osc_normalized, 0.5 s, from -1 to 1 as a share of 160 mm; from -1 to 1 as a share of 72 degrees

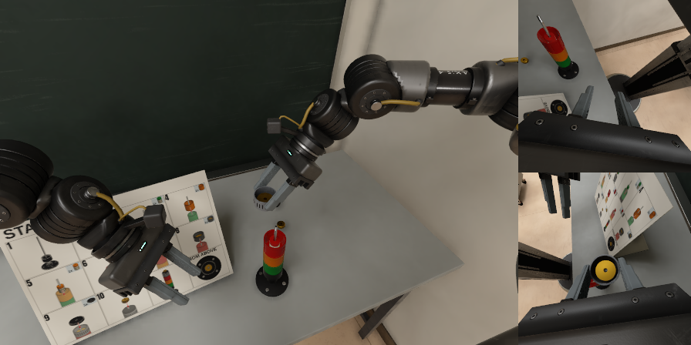R 471 -143 281, -7 64 -77, 99 11 0, 49. L 348 39 241, -32 -56 -77, -87 50 0, 40. Base. Head -17 41. Camera 131 -24 659, 72 -22 -66, -29 -96 0

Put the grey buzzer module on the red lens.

[-0.277, -0.040, 0.040, -0.001, -0.006, 0.097, 0.24, 0.000, 0.000, 0.000, 0.000, 0.000, 0.000, 0.28, 0.000, 0.000, 0.000, 0.000, 0.000]
